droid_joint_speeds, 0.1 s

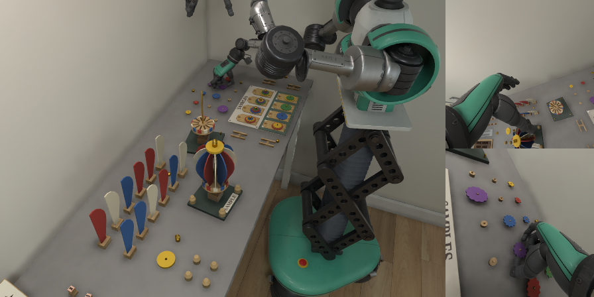R joints 22 34 -4 53 65 -55 -59, 510 -427 8, -1 0 -100, 88 48 -1, 25, tips 17 19 107, 16 75 108, 6 44 74, -10 40 66, -21 40 59. L joints 98 14 -61 87 59 -107 61, 499 -15 542, 0 0 -100, -100 0 0, 96, tips 15 12 123, 21 -106 124, 4 -106 125, -13 -107 122, -28 -104 102. Torso joints 373. Base. Camera 343 1046 975, 8 -73 -68, -99 -12 0

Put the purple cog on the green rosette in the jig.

[0.00, 0.00, 0.00, 0.00, 0.00, 0.00, 0.00, 0.81, 0.000, 0.000, 0.000, 0.010, -0.007, 0.000, 0.000, 0.000, 0.000, 0.000, 0.000, 0.000, 0.000, 0.000, 0.000, 0.00, 0.00, 0.00, 0.00, 0.00, 0.00, 0.00, 0.00, 0.000, 0.000, 0.000, 0.000, 0.000, 0.000, 0.000, 0.000, 0.000, 0.000, 0.000, 0.000, 0.000, 0.000, 0.000, 0.000, 0.000, 0.000, 0.00]
